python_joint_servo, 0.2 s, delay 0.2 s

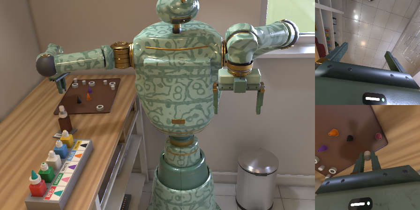R joints 100 62 95 105 -59 -98 -31, -91 -624 985, 0 -1 -100, 96 -28 0, 20. L joints 131 29 -108 71 162 -124 83, 534 207 1240, 0 0 -100, 0 100 0, 110. Torso joints 352. Base. Camera 1401 110 1746, -86 -14 -49, -12 99 -6
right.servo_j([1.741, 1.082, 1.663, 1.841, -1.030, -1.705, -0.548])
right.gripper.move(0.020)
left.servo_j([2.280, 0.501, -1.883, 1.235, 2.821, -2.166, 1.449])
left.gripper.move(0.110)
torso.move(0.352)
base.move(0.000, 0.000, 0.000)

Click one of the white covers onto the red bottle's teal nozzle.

right.servo_j([1.780, 0.757, 1.581, 2.053, -1.044, -1.773, -0.331])
right.gripper.move(0.000)
left.servo_j([2.277, 0.503, -1.883, 1.236, 2.818, -2.163, 1.448])
torso.move(0.353)
